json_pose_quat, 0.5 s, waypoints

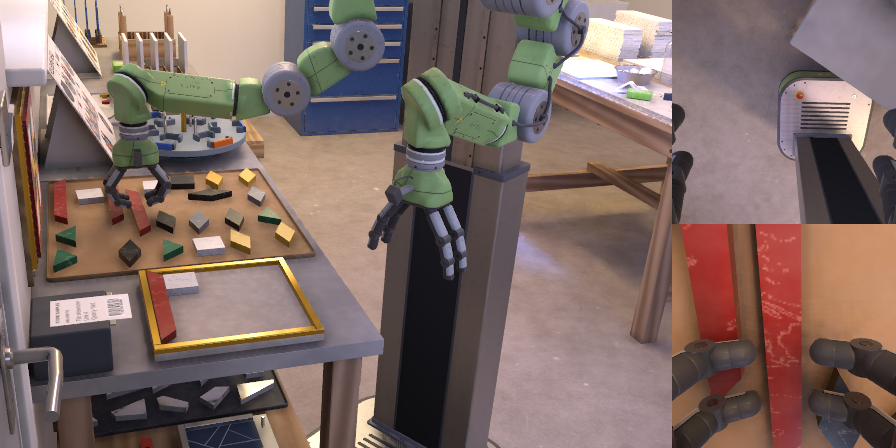R 377 -472 31, 0 0 -100, -87 49 0, 30, tips 19 -23 131, 18 23 131, -18 23 131, -18 -23 131. L 330 204 137, 0 0 -100, 0 -100 0, 126, tips 18 74 147, 18 -74 147, -18 -74 147, -18 74 147. Base. Camera 1304 841 682, -71 -59 -40, -65 76 5
{"right": {"position": [0.377, -0.472, 0.031], "rotation": [0.001, -0.504, 0.864, 0.002], "gripper": 0.030, "thumb": [0.019, -0.023, 0.131], "index": [0.018, 0.023, 0.131], "middle": [-0.018, 0.023, 0.131], "ring": [-0.018, -0.023, 0.131]}, "left": {"position": [0.330, 0.204, 0.137], "rotation": [0.000, -1.000, 0.000, 0.001], "gripper": 0.126, "thumb": [0.018, 0.074, 0.147], "index": [0.018, -0.074, 0.147], "middle": [-0.018, -0.074, 0.147], "ring": [-0.018, 0.074, 0.147]}, "base": [0.000, 0.000, 0.000]}

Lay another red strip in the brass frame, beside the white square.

{"right": {"position": [0.372, -0.480, 0.030], "rotation": [-0.001, -0.504, 0.864, 0.001], "index": [0.018, 0.023, 0.130], "middle": [-0.018, 0.023, 0.130], "ring": [-0.018, -0.022, 0.131]}}
